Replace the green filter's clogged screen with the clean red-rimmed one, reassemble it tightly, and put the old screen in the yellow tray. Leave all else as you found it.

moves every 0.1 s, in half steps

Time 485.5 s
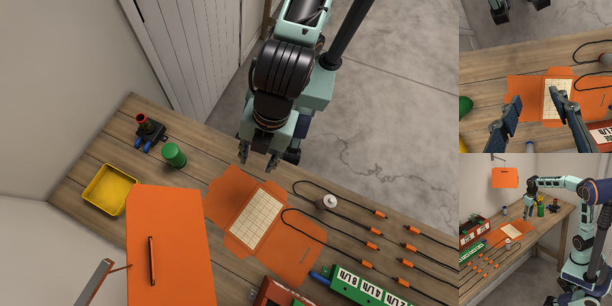C569 R510627295495599486593499463055e548541384

R385498552494528505500
R384500551494530505500
R386500550492530506500
R389500550492530506500
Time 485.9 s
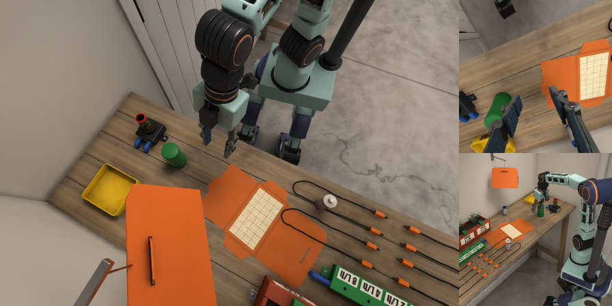C569 R485627307488598481582499443055e548541386

R387500551495530507500
R385500552495530507500
R387500551493528508500
R390500552494528510500
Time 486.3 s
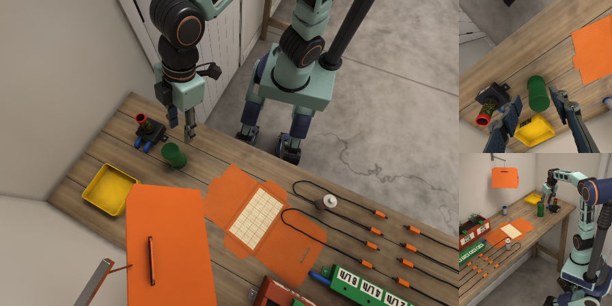C569 R461627318480596480568499427055e542542385

R388500553496530509500
R387500551496530509500
R394500548496528509500e453508497
R420500537497520508500
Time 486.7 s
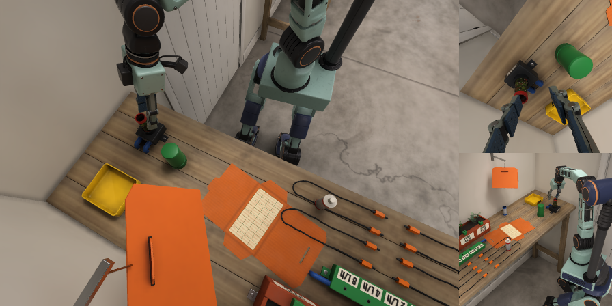C569 R439627328471594482552499415055e532543383

R450500526498514505500
R478500509
hold
R500500500
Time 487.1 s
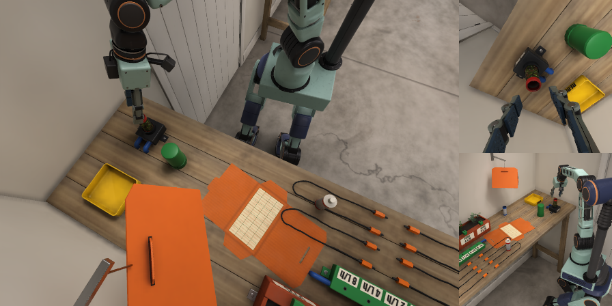C569 R430627332467593483545500411055e529544383

hold
R500504500500500500489
R503520501
R504540503
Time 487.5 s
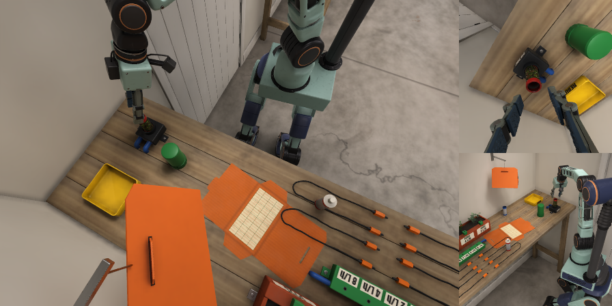C569 R430629332467593483545500411045e529544383

R503552501
R500548500
R500530500
hold
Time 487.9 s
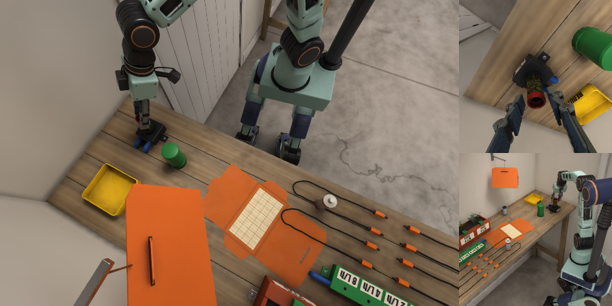C569 R430638332467593483545500411044e527545382

hold
hold
R500500500500500500484
hold
hold
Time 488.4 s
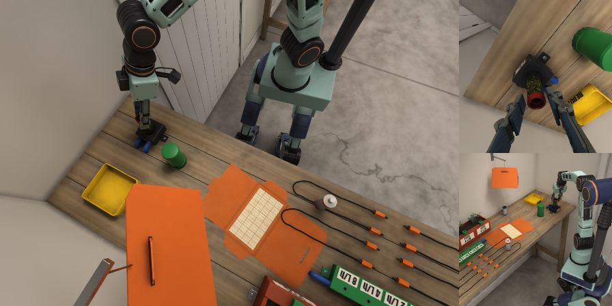C569 R430638332467593483545500411041e527545382

hold
R500498500
R500488500
R499476498501502502496
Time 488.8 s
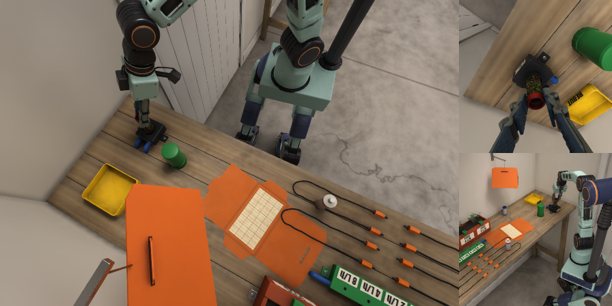C569 R430637332467593483545500411030e527545382

R496462493501500502500
R492458480500498500500
R476474454499496498500
R462494425500492500500
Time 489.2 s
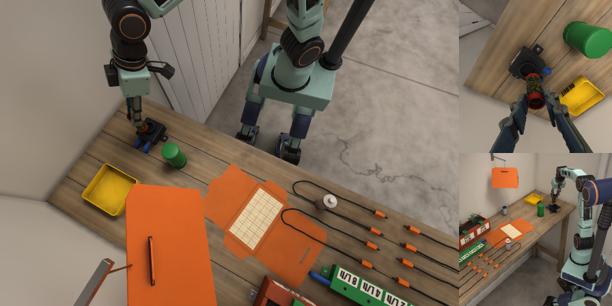C569 R429630329466593483545500411030e525546380

R452506408500490500500
R449508400498490501500
R447508397498490501500
R448508399499490503500
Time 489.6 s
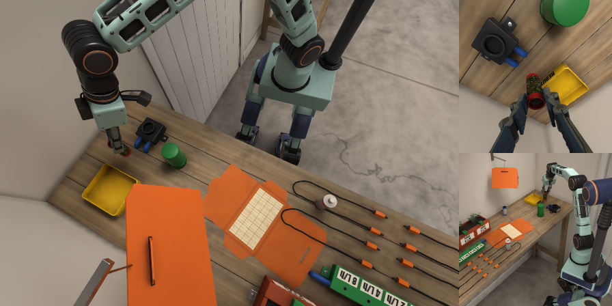C569 R418631309469593481552500414030e510555369

R450508402499490503500
R452506408497490504500
R464504431497492504500
R477500456498494501500
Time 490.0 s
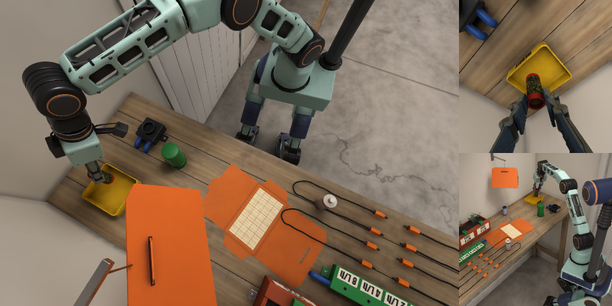C569 R408633288470593479558500418030e497570356

R487498480
hold
hold
hold
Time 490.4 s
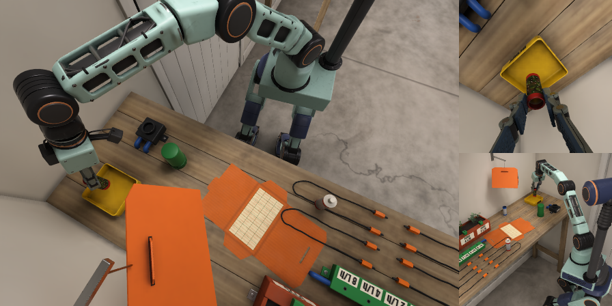C569 R405632284470593478559500419030e495573354

R509512500
R517524498
R515542499
R507556501
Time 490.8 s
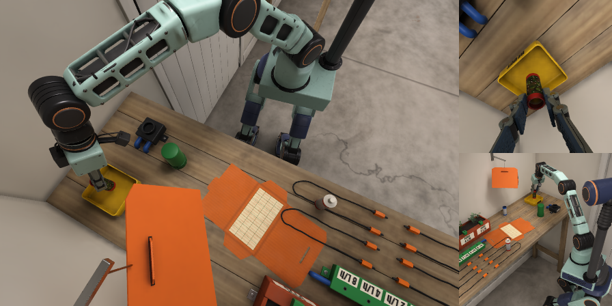C569 R408638284470593478559500419030e497571354

R503550501
R500528500
R500516500
R500514500
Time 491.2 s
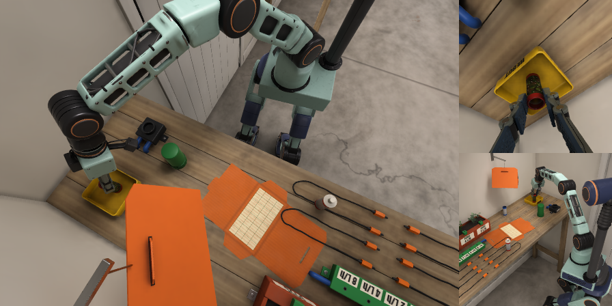C569 R408646284470593478559500419030e497571354

R500508500
R501508502500500500500
hold
hold
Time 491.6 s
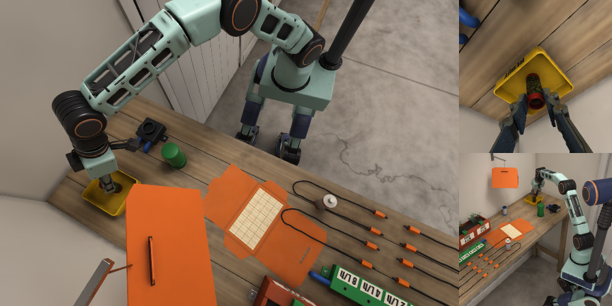C569 R408646284469592477559500419030e497570355

R498508501502500499515
hold
hold
R500500500
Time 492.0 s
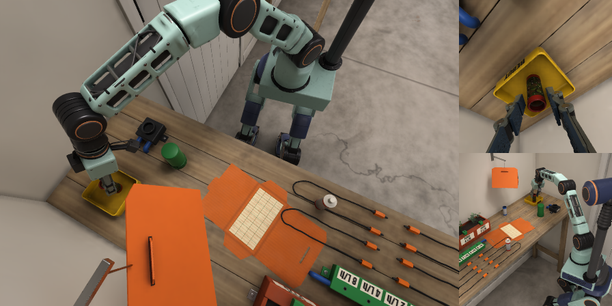C569 R408647284469593478559500419045e497571354

R502494499
R500478500
R502456499
R512432501500498500500
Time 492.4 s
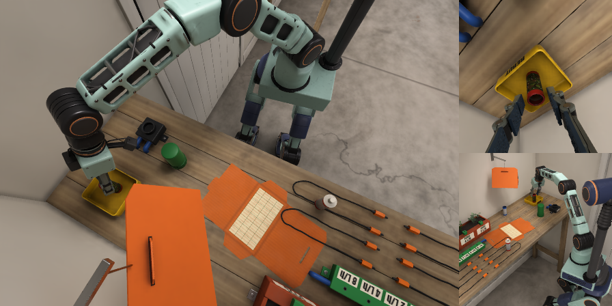C569 R408642284469593478559500419045e497570355

R520418499500496500500
R516444501
R506484499e512496492
R499502498e511502483
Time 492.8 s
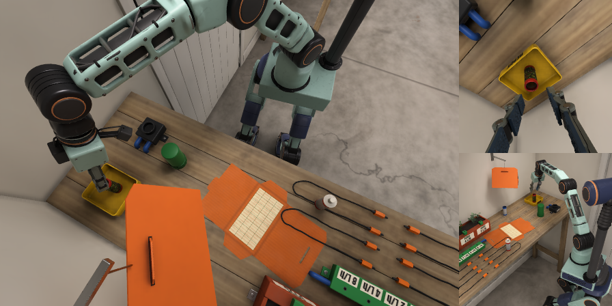C569 R411631284470593477561500420045e501567355

Re513502482
R512498501500498500518e520492487
R551492499498490501500e546460510
R596486498499482503500
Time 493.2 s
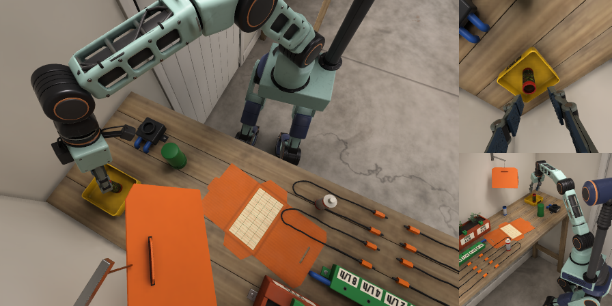C569 R413630284470593477562500421049e507564354

R619488500499478503500
R624498497498476501500
R624500497498476501500
R627500498498476501500
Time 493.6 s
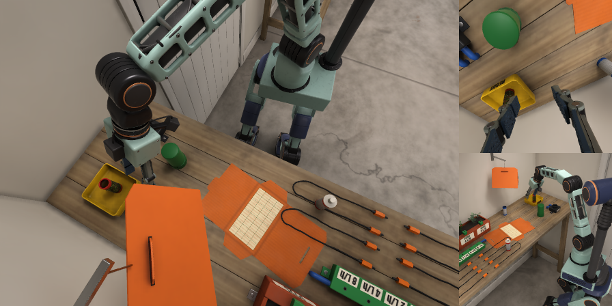C569 R443629283473591469576500435063e524550364

R627500498498476501500
R627500498497476499500
R625500499499476498500
R627500498500476500500
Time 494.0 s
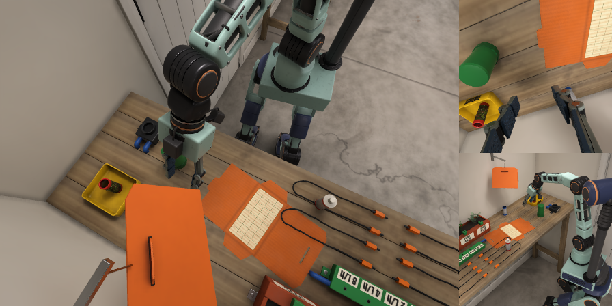C569 R471629283478590462586500450063e538543376

R626500496498474501500
R626500496497476499500
R624500497497476499500
R627500498497476499500
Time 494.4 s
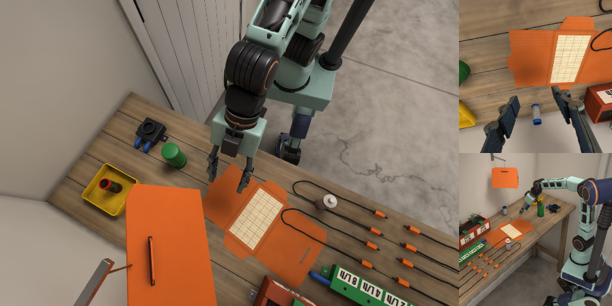C569 R495629283483589458593501464063e549541386

R627498498497476499500
R629498497499474498500
R627500498499474498500
R624500497497476499500
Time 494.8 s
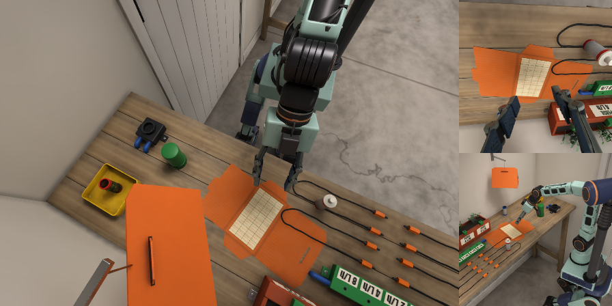C569 R523628282491588454598501482063e556541395

R629500497497476499500
R627500498497476499500e496500522
R616502499496478497500e488500515
R601506500498480496500
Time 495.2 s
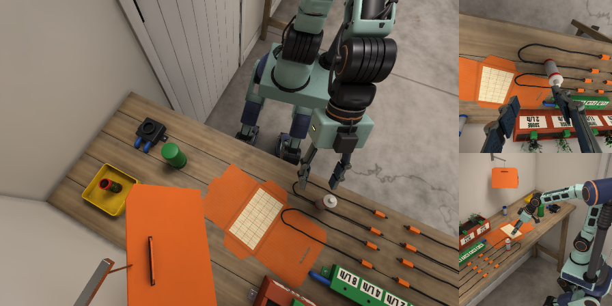C569 R550629282499587451600501500063e556541400

R562518498499486498500
R526528498
R509520500499498498500
hold
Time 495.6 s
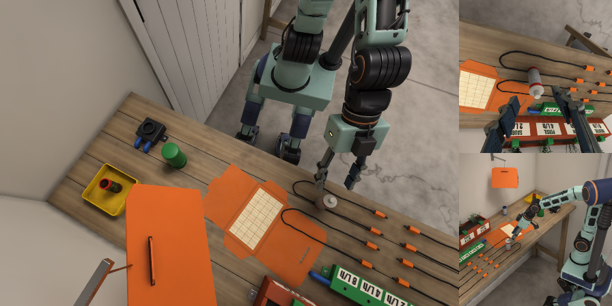C569 R562633282504587450600501508063e556541398

hold
hold
hold
R499502498
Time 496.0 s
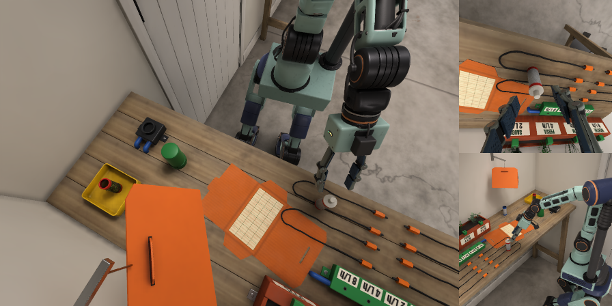C569 R562633282504586450600500508063e556541399

R500514496
R500530491
R500550487
R501562479500500500482
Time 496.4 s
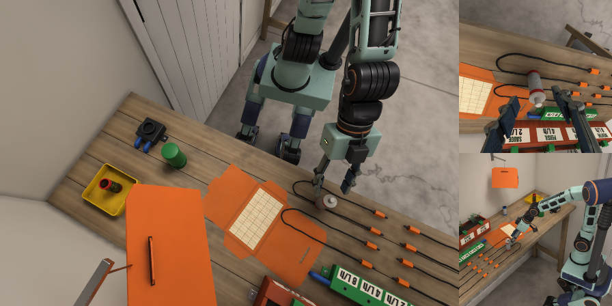C569 R562641280504587450600500508063e555541394

R502564474
R503558471
R502544477
R502532481
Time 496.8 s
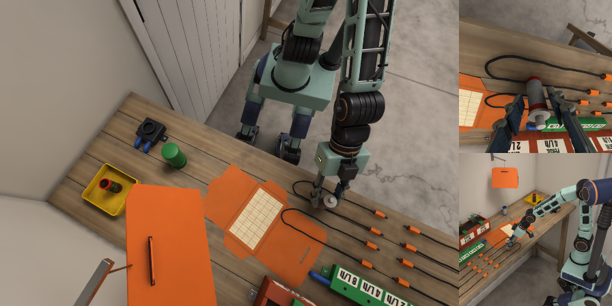C569 R562652274504587450600500509045e553541381

R502516490
hold
hold
hold
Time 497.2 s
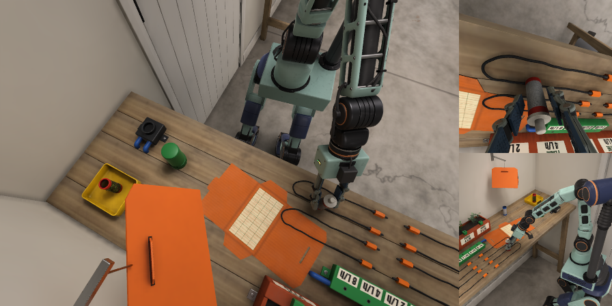C569 R563654273504586450600500509045e552542378

R500500500500500500481
hold
hold
hold
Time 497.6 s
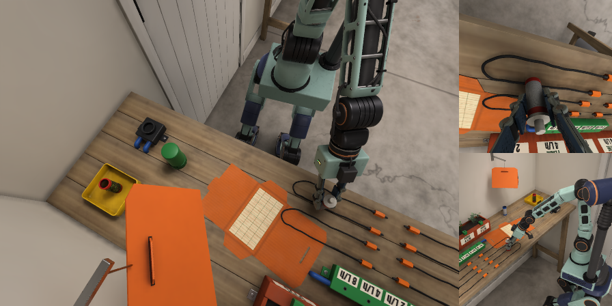C569 R563654273504586450600500509030e552542379

R500498500
R500478500
R500452500502500499496
R498414501
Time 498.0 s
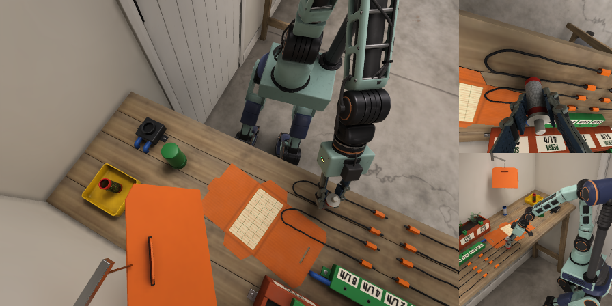C569 R563648273504587450600500509029e553541382

R495390503500502500500
R474390511500506500500
R448408522500512500500
R415446537500522500500
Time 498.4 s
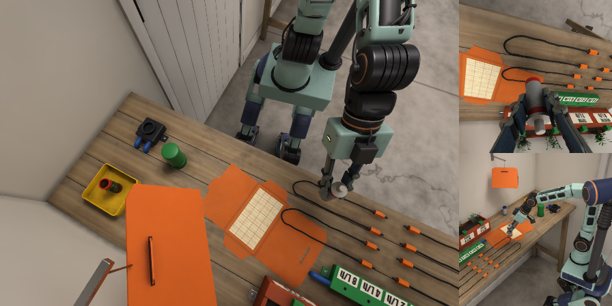C569 R555625277501587450600500501029e555541394

R391480547501528502500e504504547
R380496551501530502500e491504543
R377500554501532502500e482504539
R379502553501532502500e485502532
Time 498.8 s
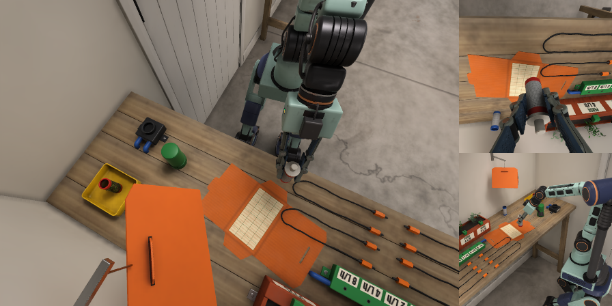C569 R529623288490587451598499479029e554542404

R378502551501532502500e490502525
R379502553501534502500e495502516
R377500554501534502500e498502510
R377500554501532502500e505500497
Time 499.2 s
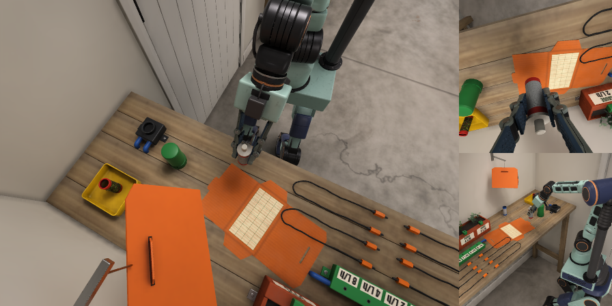C569 R502623300479587455590499456029e552542409

R379500553501532502500
R379500553501532502500
R377500554501532502500
R379500553501532502500
